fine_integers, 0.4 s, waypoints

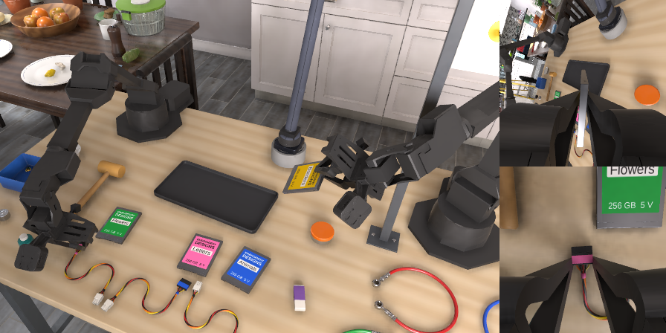R 540 -281 812, -17 -4 -98, -25 97 1, 23. L 269 176 1031, -21 -77 -61, -29 64 -71, 6. Camera 852 340 1561, -66 -36 -66, -48 88 0
53969,-28059,81244,3789,-29406,258,2283,26851,17646,103112,2511,-25466,11805,594

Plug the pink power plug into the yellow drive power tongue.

53754,-27589,83357,3730,-29276,257,1865,26852,17645,103112,2522,-25461,11791,174
